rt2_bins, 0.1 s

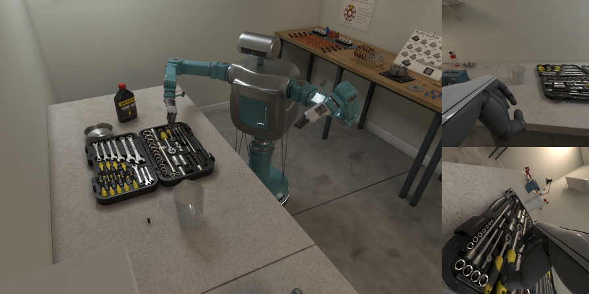R 568 -287 931, 27 -12 -96, 61 79 7, 21, tips 16 22 107, 17 72 108, 6 44 74. L 519 390 1139, -5 -61 -79, -100 9 0, 5, tips 18 -32 107, 18 -61 108, 6 -44 74. Base. Camera 1624 753 1807, -68 -46 -57, -56 83 1

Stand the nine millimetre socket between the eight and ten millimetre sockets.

0 134 119 127 130 130 114 199 128 128 128 128 128 128 128 128 128 128 128 128 128 128 128 241 128 128 128 128 128 128 128 128 128 128 128 128
